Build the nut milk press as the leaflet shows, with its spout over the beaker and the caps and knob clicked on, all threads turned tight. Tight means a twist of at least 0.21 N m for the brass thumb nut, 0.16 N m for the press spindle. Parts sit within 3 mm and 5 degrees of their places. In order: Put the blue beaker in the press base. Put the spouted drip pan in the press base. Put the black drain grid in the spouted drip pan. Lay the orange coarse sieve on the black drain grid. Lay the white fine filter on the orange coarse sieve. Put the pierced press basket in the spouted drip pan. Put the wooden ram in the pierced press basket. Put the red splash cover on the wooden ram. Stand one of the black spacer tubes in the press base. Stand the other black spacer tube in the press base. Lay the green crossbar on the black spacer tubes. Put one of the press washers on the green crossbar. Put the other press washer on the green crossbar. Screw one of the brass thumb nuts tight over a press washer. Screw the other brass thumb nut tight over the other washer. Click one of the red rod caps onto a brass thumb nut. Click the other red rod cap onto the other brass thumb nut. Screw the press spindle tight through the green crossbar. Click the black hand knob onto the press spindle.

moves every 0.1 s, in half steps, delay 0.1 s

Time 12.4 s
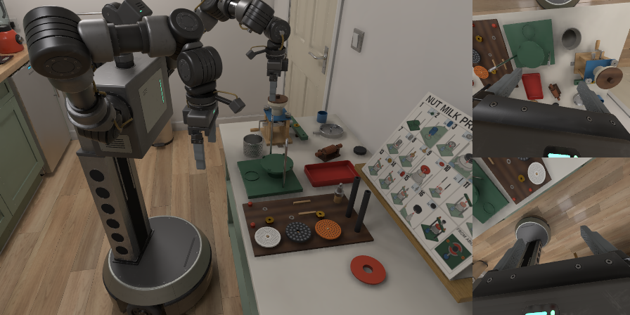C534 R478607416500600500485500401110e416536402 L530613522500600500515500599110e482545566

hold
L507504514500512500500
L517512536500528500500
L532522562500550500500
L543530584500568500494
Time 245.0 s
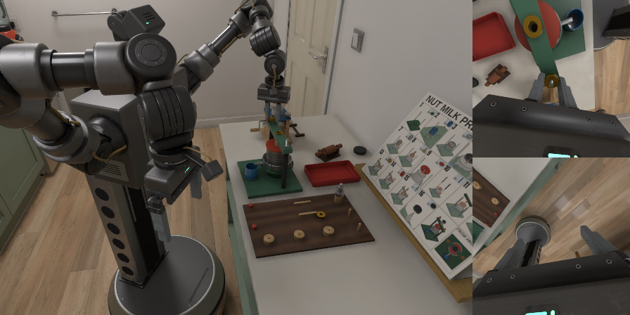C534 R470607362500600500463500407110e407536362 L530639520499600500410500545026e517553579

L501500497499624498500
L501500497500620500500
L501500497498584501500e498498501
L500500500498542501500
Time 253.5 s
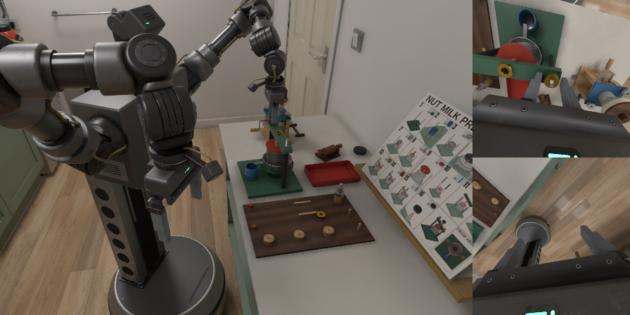C534 R470607362500600500463500407110e407536362 L531640520500600500488500599036e517553579

L500500500500422500500
L500498500500390500500e501500502
L500500500501380502500
L500500500500380500500
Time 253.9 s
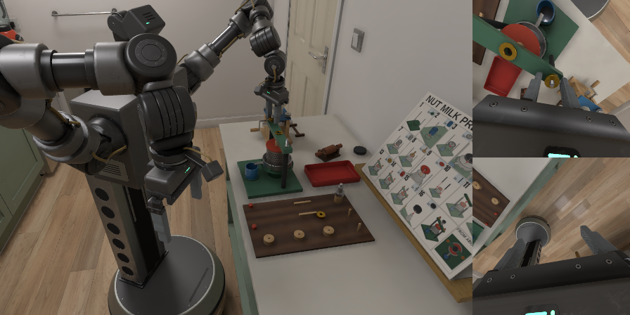C534 R471607362500600500463500407110e407536362 L531640520500600500432500573036e517553579

L500500500500380500500e499502503
L500500500500380500500
L498500501500380500500
L498500501500380500500e500500500
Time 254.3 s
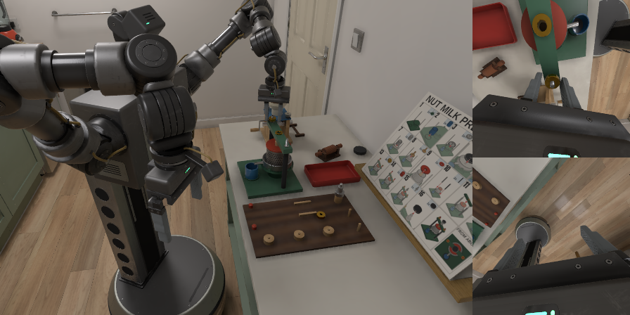C534 R471607362500600500463500407110e407536362 L531640520500600500400500502036e518554579

L500500500500380500500
L500500500500378500500
L500500500500380500500e500502500
L500500500501380502500
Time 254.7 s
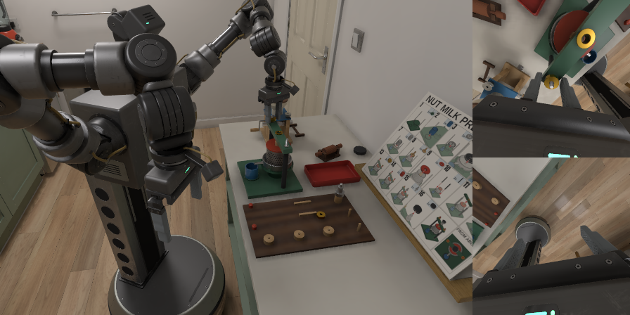C534 R471607362500600500463500407110e407536362 L531640520500600500423500436036e518554579

L500498500501380502500
L500498500500380500500e501500502
L500500500500380500500
L500500500500380500500
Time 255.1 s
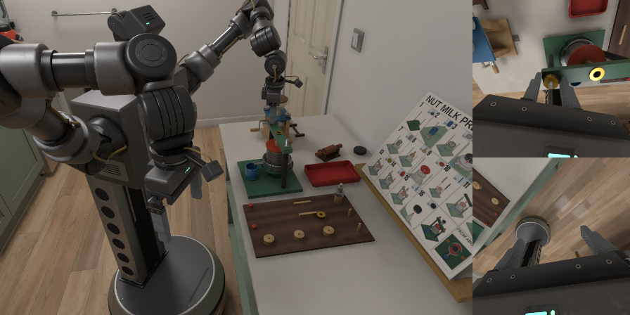C534 R471607362500600500463500407110e407536362 L531640520500600500492500400036e518555579

L498500501500380500500e502502499
L500500500500380500500
L500500500501380502500
L500500500501380502500e499500498
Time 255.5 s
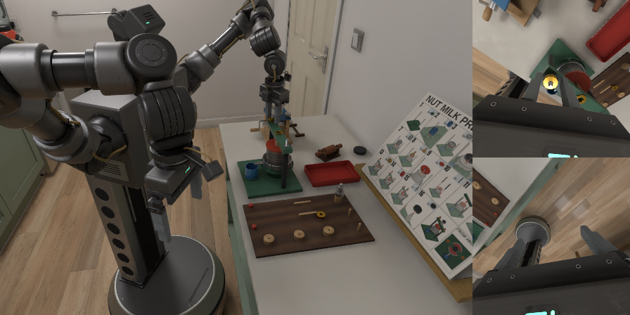C534 R471607362500600500463500407110e407536362 L531640520500600499566500425036e518555579

L500500500501380502500
L500500500500380500500
L500500500500380500500e502502499
L498500501502380499500
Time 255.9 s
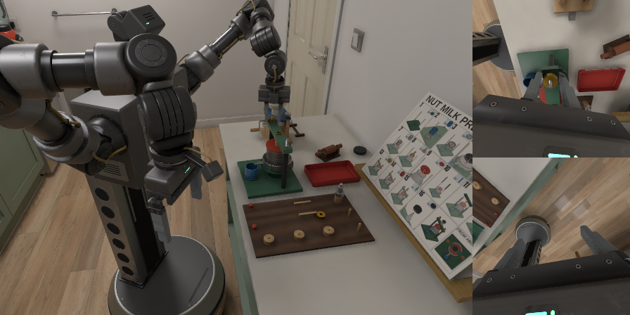C534 R471607362500600500463500407110e407536362 L531640520500600499600500496036e519555579

L498500501501382502500
L500500500500416500500
L500500500500458500500
hold
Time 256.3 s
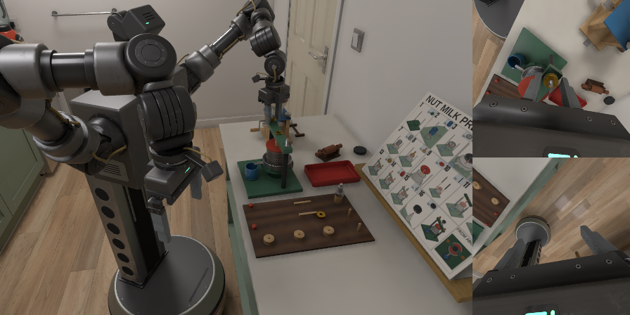C534 R471607362500600500463500407110e407536362 L531640520500600500580500560036e519556579

hold
hold
L500500500500500500464
hold
hold
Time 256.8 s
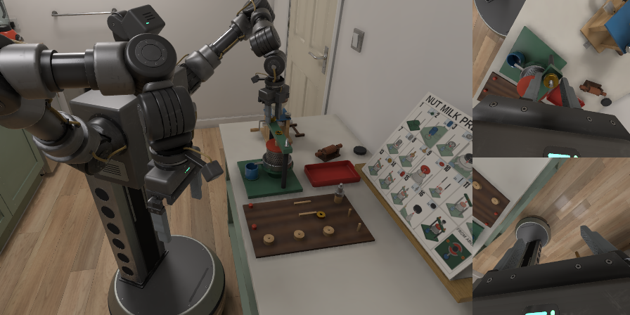C534 R471607362500600500463500407110e407536362 L530640520500600500580500560026e519556579

hold
hold
hold
L501500502500518500500e496494500
L501500502500558500500
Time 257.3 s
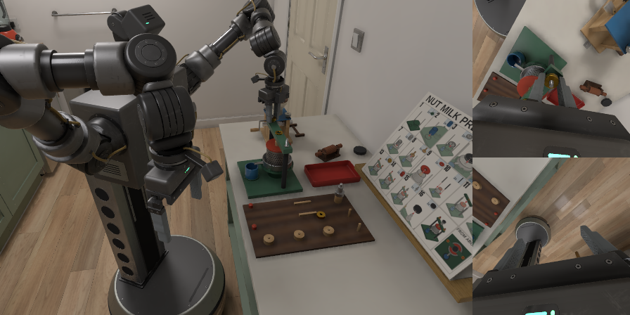C534 R470607362500600500463500407110e407536362 L530640520500600500580500560025e519556579

L501500502500596500500
L503500501500616500500e498498501
L503500501500620500500
L503500501500622500500
